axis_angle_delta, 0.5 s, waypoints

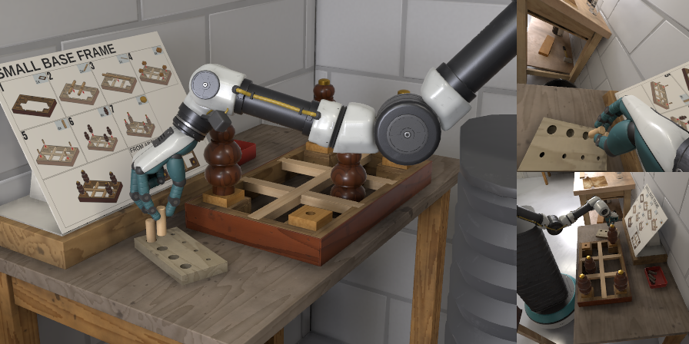R 620 -122 88, 0 0 -100, 87 50 0, 8, tips 15 33 124, 24 55 125, 7 56 125, -9 41 57, -21 41 52. Base. Camera 179 951 566, 23 -91 -34, -97 -24 -1

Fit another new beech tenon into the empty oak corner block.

position: -0.6 -0.2 1.2; rotation: 0.44 0.88 0.17 0.1; gripper: 0.0; thumb: 0.2 1.1 -0.3; index: -0.2 -0.7 -0.3; middle: -0.1 -0.6 -0.3; ring: -0.1 0.2 -0.1; little: 0.0 0.1 -0.2
base: 0.0 0.0 0.0
